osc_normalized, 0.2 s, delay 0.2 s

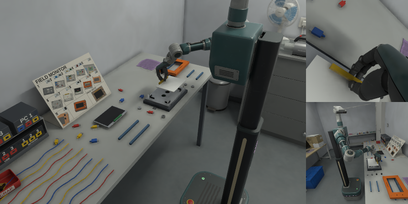R 503 -201 898, -14 0 -99, 99 -2 -14, 5, tips 15 35 124, 24 55 125, 6 55 125, -10 42 56, -22 41 51. Base. Camera -195 1072 1715, 43 -70 -57, -86 -51 -2

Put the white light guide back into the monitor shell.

[0.007, 0.068, -0.106, 0.000, 0.000, 0.000, 1.00, 0.000, 0.000, 0.000, 0.000, 0.000, 0.000, 0.000, 0.000, 0.000, 0.000, 0.000, 0.000, 0.000, 0.000, 0.000, 0.000, 0.000, 0.000]
